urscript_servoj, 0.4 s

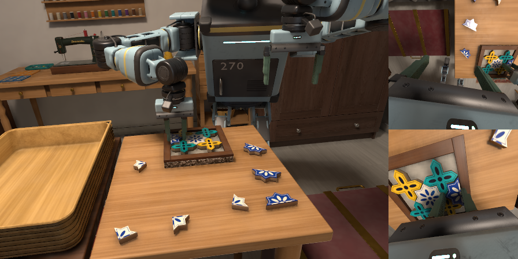R joints 118 48 -93 110 -95 86 -131, 492 -223 49, 0 -1 -100, 22 -97 1, 37. L joints 137 24 -86 89 -76 101 -113, 526 98 241, -1 1 -100, 0 -100 -1, 110. Torso joints 332. Base. Camera 1227 -52 432, -89 -14 -43, -13 99 -5
servoj([2.0658, 0.8297, -1.6302, 1.9114, -1.6571, 1.4932, -2.2796]) # right
rq_move(168) # right
servoj([2.3910, 0.4257, -1.4968, 1.5592, -1.3297, 1.7588, -1.9762]) # left
rq_move(0) # left
set_torso([0.332])
set_base([0.000, 0.000, 0.0000])

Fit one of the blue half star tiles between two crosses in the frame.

rq_move(133) # right
